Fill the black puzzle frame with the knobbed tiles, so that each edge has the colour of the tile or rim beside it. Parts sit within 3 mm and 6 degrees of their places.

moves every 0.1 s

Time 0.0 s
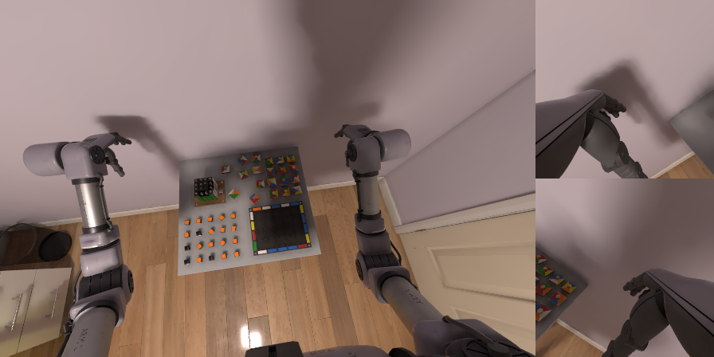C569 R570660336500600500485500599096t515488623i526605624m505606625r484606622l460602603e576648240 L383654323500600500515500401096t515512623i526395624m505394625r484394622l460398603e411635228

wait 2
Rr501490501l500498501
Rr504458494l505476507
Rr505436467l511447495
Rr504447447l512439468
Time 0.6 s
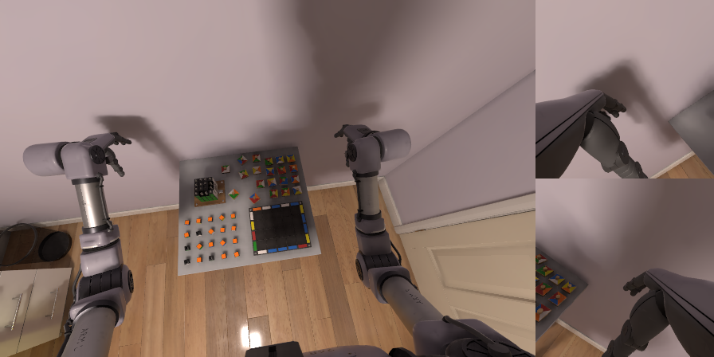C569 R570660336500600500485500599096t515488623i526605624m505606625r488565615l466577610e576648240 L383654323500600500515500401096t515512623i526395624m505394625r484394622l460398603e411635228

Rr501475456l508459453
Rr500496477l502488464
Rr500499493l499501484
Rr500500494l500501494
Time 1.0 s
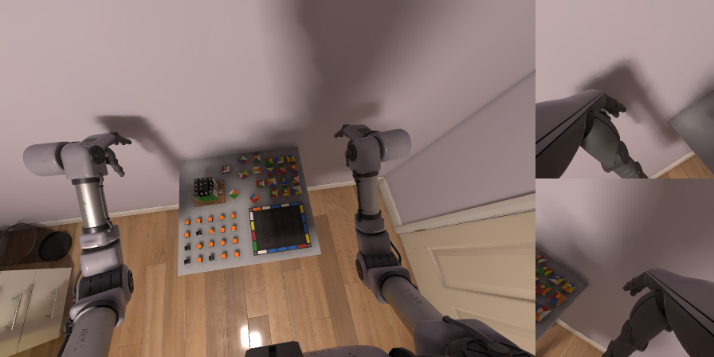C569 R570660336500600500485500599096t515488623i526605624m505606625r489539570l473538563e576648240 L383654323500600500515500401096t515512623i526395624m505394625r484394622l460398603e411635228

R501500494t500503501i500497501m500496500l500500496
R502500485t500507501i499493501m500493500r500501498
R503500478t500510501i499490501m500490500
R503500476t500511501i499489500m500489500
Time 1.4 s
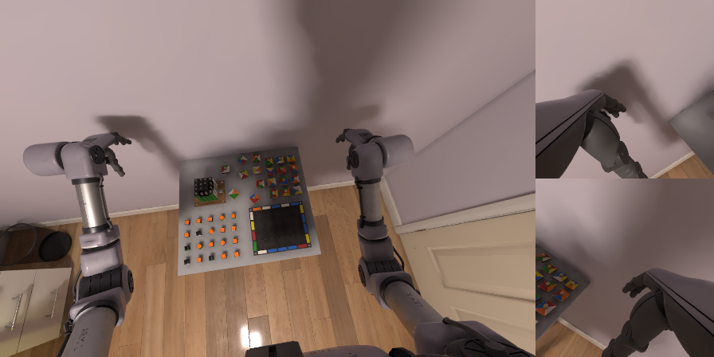C569 R570659331500600500485500599090t515494624i525598626m505600625r489540566l473538560e578649236 L383654323500600500515500401096t515512623i526395624m505394625r484394622l460398603e411635228

R503500482t500511500i499490500m500489500
R501501492t500511500i499490500m500489500
Rt500511500i499490500m500489500
Rt500511500i499490500m500489500
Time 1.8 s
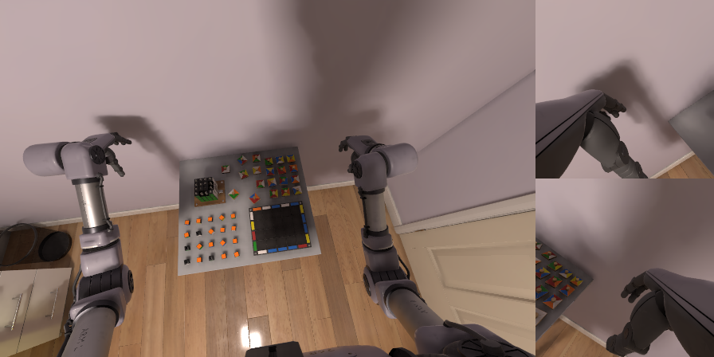C569 R571660326500600500485500599063t515507624i524585626m505586625r489540566l473538560e580650231 L383654323500600500515500401096t515512623i526395624m505394625r484394622l460398603e410635229

Rt500511500i499490500m500489500
Rt500510500i499489500m500488500
Rt500509500i499489500m500488500 B500501502
Rt500509500i499494500m500495500 B500505510
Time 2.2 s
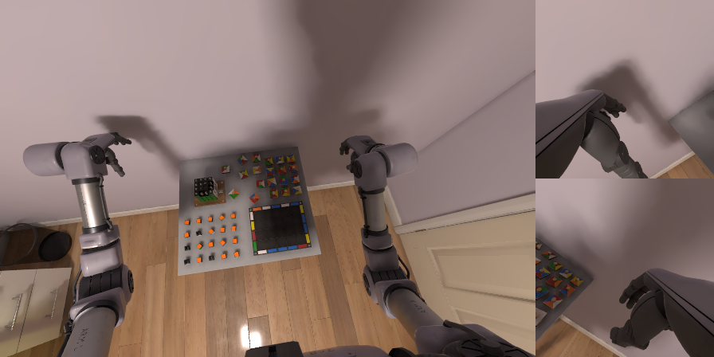C569 R571660326500600500485500599038t515520625i523572626m505572625r489540566l473538560e580650231 L382654323500600500515500401096t515512623i526395624m505394625r484394622l460398603e410635228

R500500500t500508500i499494500m500495500 B500512522
Rt500504500m500497500 B500520536
Ri500497499m500498499 B501527548
Rt500509498i500494499m500495499r500500498l500500499 B502533558
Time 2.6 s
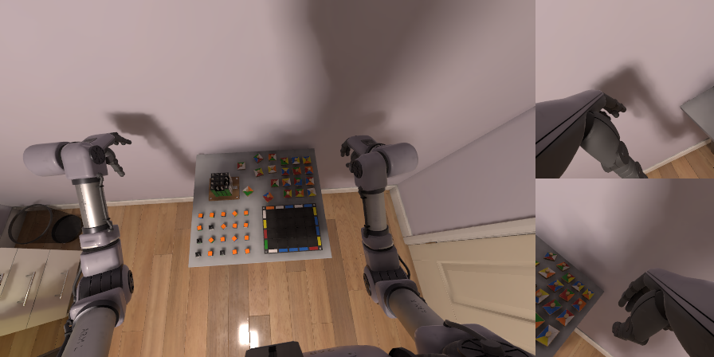C568 R565655334500600500483500598026t515526625i522566626m505567625r489540566l473538560e576646240 L376649327500600500517500402096t515512623i526395624m505394625r484394622l460398603e407631232

Rt500502500i500499500m500499500r500500499l500499500 B504538566
Rl500500501 B506541572
Rr500500501l500500501 B508542576
Rt500498500 B508543578
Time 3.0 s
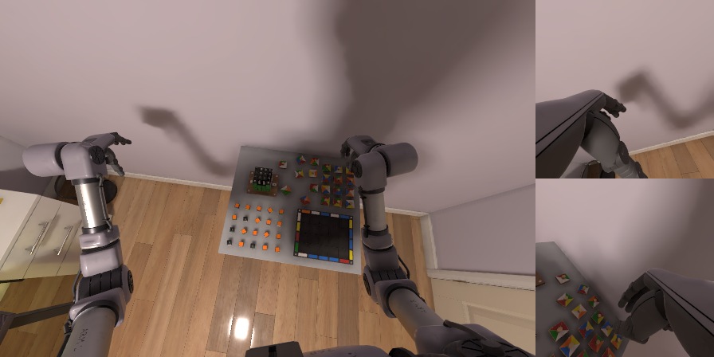C569 R558657329500600500483500599022t515529625i522565626m505565625r489540565l473537560e569648235 L370651322500600500517500401096t515512623i526395624m505394625r484394622l460398603e400633227

Ri500501500 B508541575
B508539571
B508536565
B507532557
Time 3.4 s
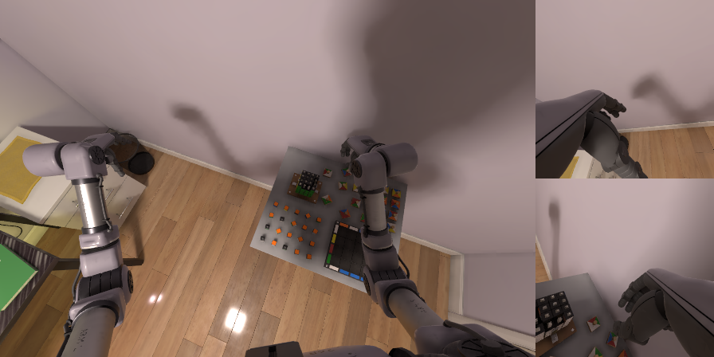C569 R566654332500600500484500599023t515528624i522566626m505566625r489540566l473537560e576645238 L377649327500600500516500401096t515512623i526395624m505394625r484394622l460398603e406630232

B505525546
B504518534
B503511519
hold
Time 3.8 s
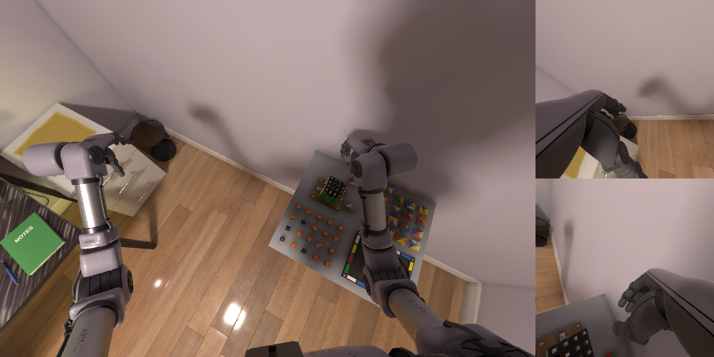C569 R565659328500600500486500599023t515528624i522566626m505566625r489540566l473537560e573649233 L376653327500600500514500401096t515512623i526395624m505394625r484394622l460398603e403634232

hold
hold
hold
hold
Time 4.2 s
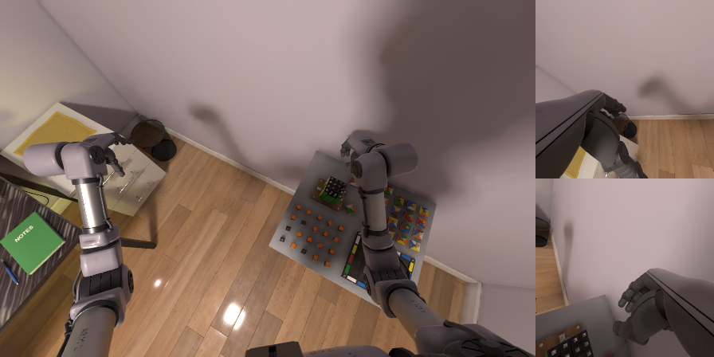C569 R567659328500600500485500599023t515528624i522566626m505566625r489540566l473537560e577649234 L379653326500600500515500401096t515512623i526395624m505394625r484394622l460398603e407634231

R500499500 L500499500
R500494500e500494500 L500495500e500494500
R500486500e500486500 L500486500e500486500
R500479501e500480500 L500478500e500480500
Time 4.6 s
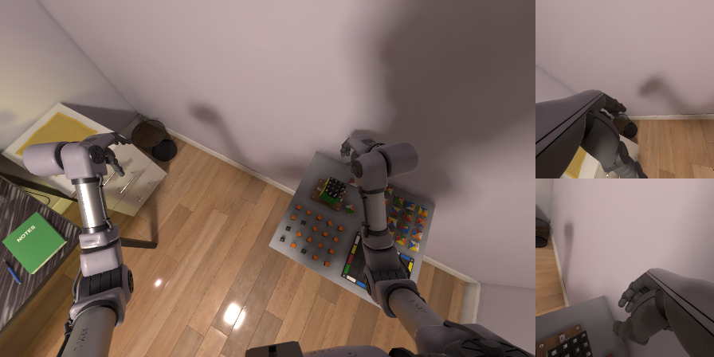C569 R567657328500600500485500599023t515528624i522566626m505566625r489540566l473537560e577648234 L379652326500600500515500401096t515512623i526395624m505394625r484394622l460398603e407633231

R500474500e500478502 L500474500e499478501
R500475500e500478502 L500476500e499478501
R500477500e500478501 L500478500e500478501
R500479500e500479500 L500479500e500478500
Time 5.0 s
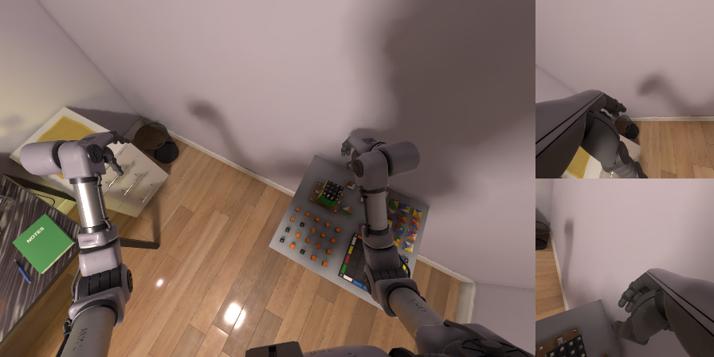C569 R568658330500600500487500599023t515528624i522566626m505566625r489540566l473537560e575650236 L379652331500600500513500401096t515512623i526395624m505394625r484394622l460398603e405635236

R500479500e500479500 L500479500e500479500
R500480500e500479500 L500479500e500479500
R500485500e499480497 L500485500e501481499
R500492500e499487497 L500493500e501487498
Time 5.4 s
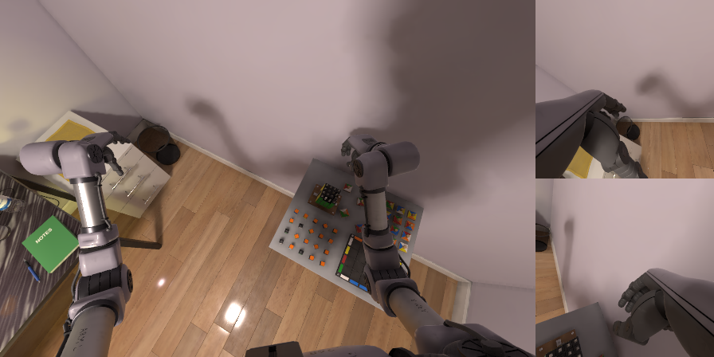C569 R570658330500600500486500599023t515528624i522566626m505566625r489540566l473537560e578650236 L382653330500600500514500401096t515512623i526395624m505394625r484394622l460398603e408635235

hold
hold
hold
hold
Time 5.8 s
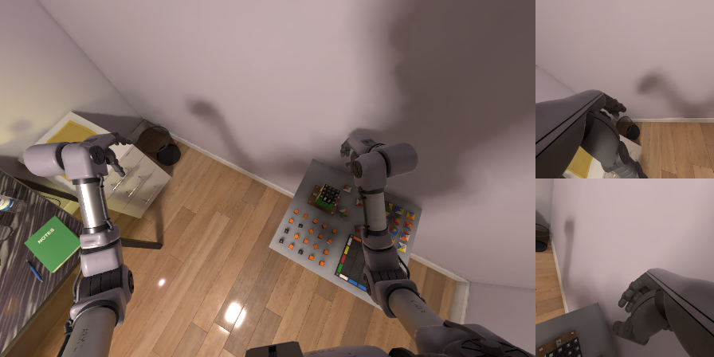C568 R567658330500600500486500599023t515528624i522566626m505566625r489540566l473537560e576649235 L379653328500600500514500401096t515512623i526395624m505394625r484394622l460398603e406634233

R508508498500508500500 L500499500
R517517497500516500500
R526526495500519500500
R533531495500519500500
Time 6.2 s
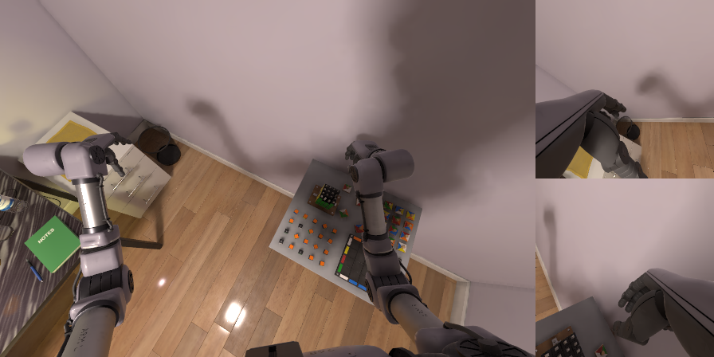C568 R574665329500600500504500600023t515528624i522566626m505566625r489540566l473537560e578649231 L378652328500600500514500401096t515512623i526395624m505394625r484394622l460398603e406634233

R538537494500519500500
R541541493500519499500
R543543493500519499500
R544543493501519499500
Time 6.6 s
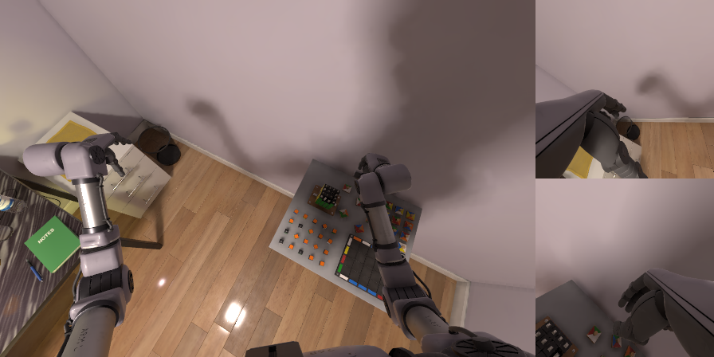C568 R591682326500600499532501595023t515528624i522566626m505566625r489540566l473537560e587648223 L378652328500600500514500401096t515512623i526395624m505394625r484394622l460398603e406634233

R543542493501519500500
R543543492500519500500
R543542493500519499500
R543542494500519499500
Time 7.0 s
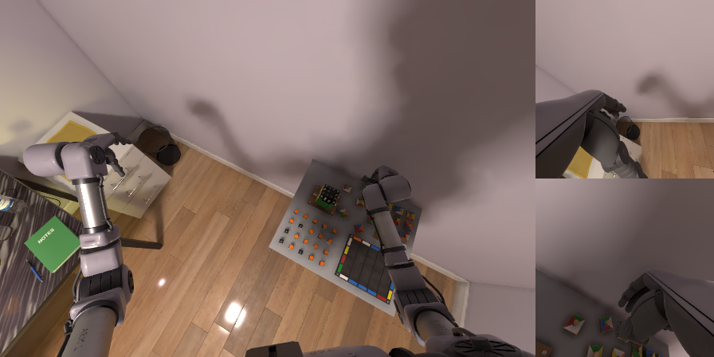C568 R609700323500600500557501582023t515528624i522566626m505566625r489540566l473537560e592646221 L379652328500600500514500401096t515512623i526395624m505394625r484394622l460398603e406634233

R541541494500519500500
R538539494501520500500
R532533495501520499500
R526530496500519499500
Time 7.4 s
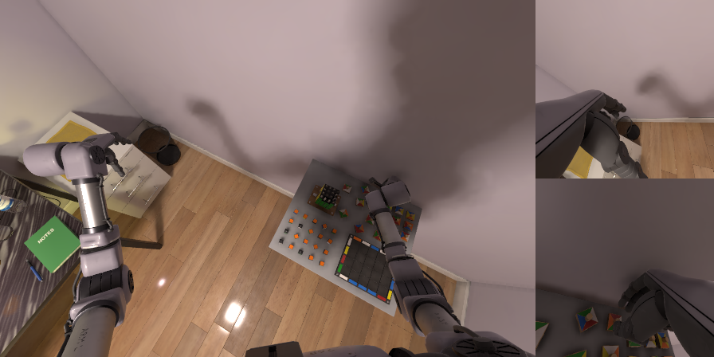C568 R626716320499600500578500563023t515528624i522566626m505566625r489540566l473537560e592645227 L379653328500600500514500401096t515512623i526395624m505394625r484394622l460398603e406634233

R517524498500517499500
R509519499500514499500
R503511500500509500500
hold
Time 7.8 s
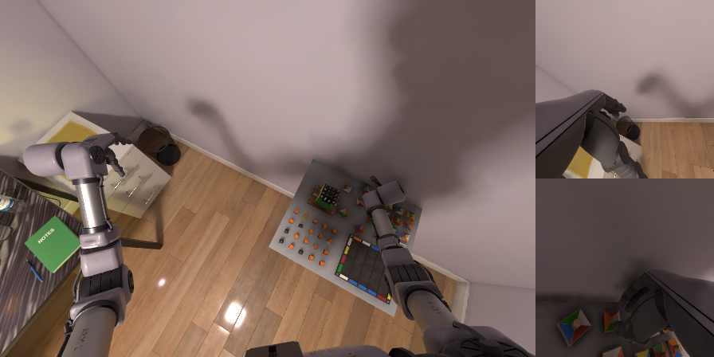C568 R631724320500600500589500546023t515528624i522566626m505566625r489540566l473537560e588645235 L378652328500600500514500401096t515512623i526395624m505394625r484394622l460398603e406634233

R500500500
hold
hold
hold
hold
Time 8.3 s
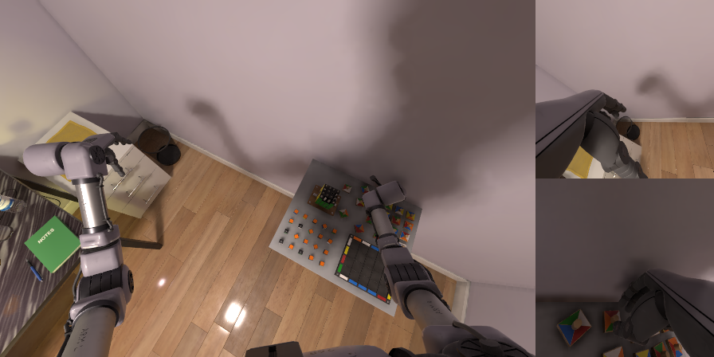C568 R631724320500600500589500546023t515528624i522566626m505566625r489540566l473537560e588645235 L379652328500600500514500401096t515512623i526395624m505394625r484394622l460398603e406634233

R500506500t500503500i500496500m500497500
R500512500t500505500i499494500m500495500
R500513500
R500511500t500504500i499494500m500495500
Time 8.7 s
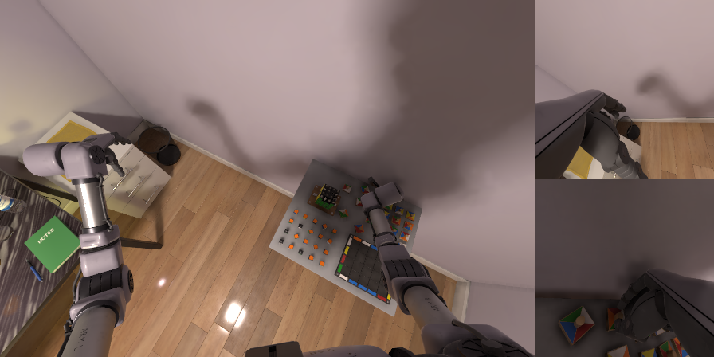C568 R631729320500600500589500546014t515532624i522561626m505561625r489540566l473537560e586645238 L378652328500600500514500401096t515512623i526395624m505394625r484394622l460398603e406634233

R500508500t500504500i499494500m500495500
R500505500t500504500i499494500m500495500
Rt500504500i499493499m500495500
R501501500t499500500i500497499m500495500
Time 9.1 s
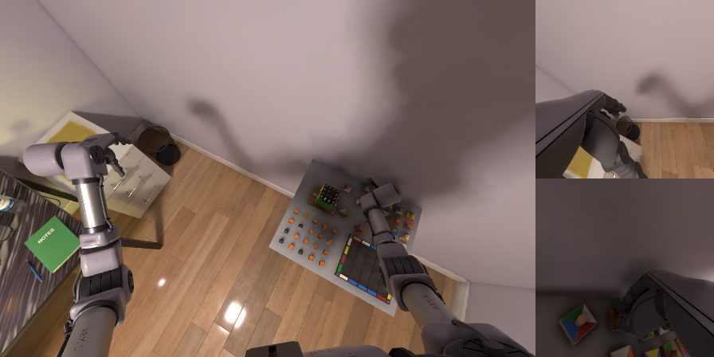C568 R631731320500600500589500546006t515535625i521555626m505556626r489540566l473537560e585645240 L379652328500600500514500401096t515512623i526395624m505394625r484394622l460398603e406634233

Rt500503499i500497499m500499499l500500499
R500499500t501509497i500496498m500498498r500500497l500500498
R499489499500503500500i500497499m500499498l500500497
R498478496500507499500t501507498r500500497
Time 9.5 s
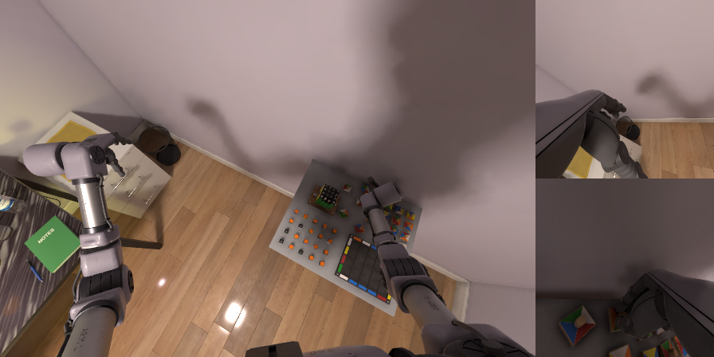C568 R631728320500600500590500543005t515536624i521554625m505556625r489540563l473537558e586645239 L378652328500600500514500401096t515512623i526395624m505394625r484394622l460398603e406634233

R491475484500514499500r500500497l500500497
R481479470500520500500m500497499r500500497
R473488457500523500500t501507498i500495499l500500498
R470496450500523500500t501508498r500500497l500500498
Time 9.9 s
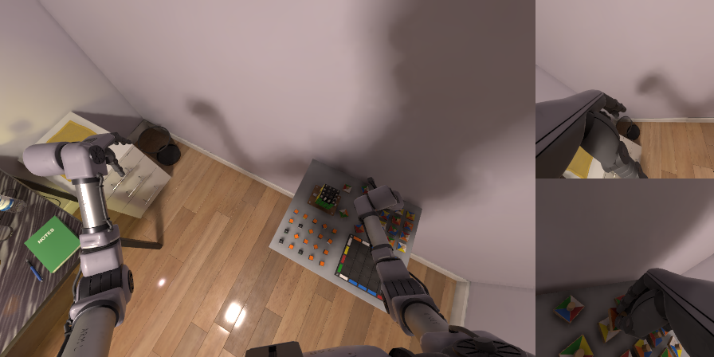C568 R622720306501600501599499515005t515536624i521554626m505556625r489540560l473537555e585648226 L379652328500600500514500401096t515512623i526395624m505394625r484394622l460398603e406634233

R467501447499523500500i500495498l500501498
R467502447499523500500r500501497l500501498
R467501448500524500500m500496498l500501498
R468501447499524500500
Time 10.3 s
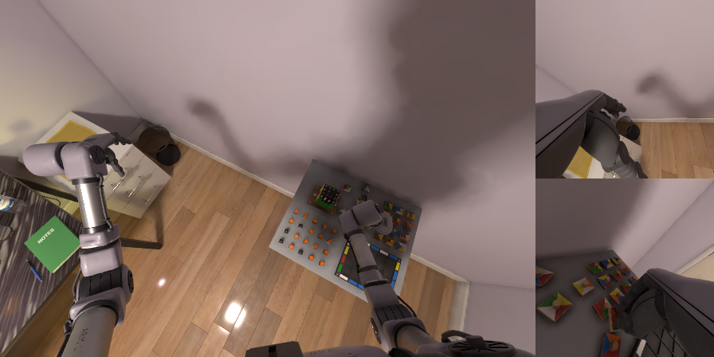C568 R609720283501600501598499481004t515536624i521554625m505556625r488541557l473539553e577651210 L379652328500600500514500401096t515512623i526395624m505394625r484394622l460398603e406634233

R467501447499523500500r500501499l500501498
R467501447499524500500
R467501447499524501500
R467501448499524501500r500501499l500501499
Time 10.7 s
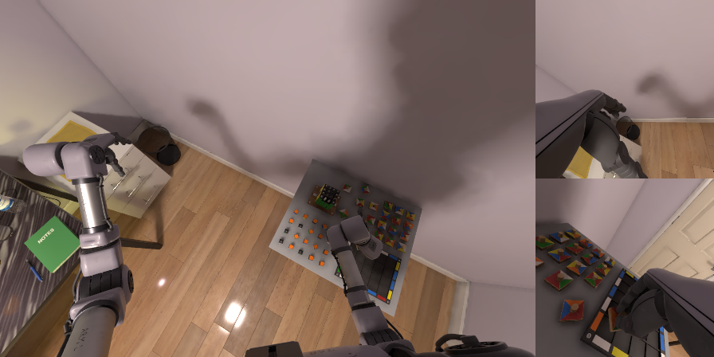C568 R595720261501600500586499449004t515536624i521554625m505556625r488542557l472539551e568651197 L379652328500600500514500401096t515512623i526395624m505394625r484394622l460398603e406634233

R469502450499523500500
R470502452499524500500
R475505460499523500500
R480508468500523500500
